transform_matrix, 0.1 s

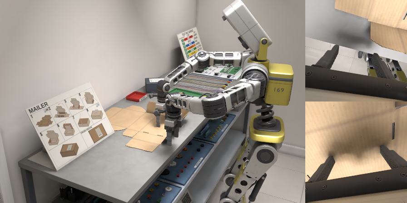R 515 21 865, 1 0 -100, -14 -99 0, 110. L 392 289 909, 0 0 -100, -14 -99 0, 80. Base. Camera 69 1688 1699, 27 -88 -38, -96 -29 0
right matrix: 0.989 -0.145 0.006 0.515 -0.145 -0.989 -0.001 0.021 0.006 0.000 -1.000 0.865; gripper: 0.110
left matrix: 0.990 -0.142 0.003 0.392 -0.142 -0.990 -0.004 0.289 0.003 0.004 -1.000 0.909; gripper: 0.080
base: 0.000 0.000 0.000

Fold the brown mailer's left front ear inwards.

right matrix: 0.989 -0.145 -0.005 0.512 -0.145 -0.989 -0.007 0.020 -0.004 0.007 -1.000 0.850
left matrix: 0.990 -0.141 0.003 0.396 -0.141 -0.990 -0.005 0.290 0.003 0.004 -1.000 0.896
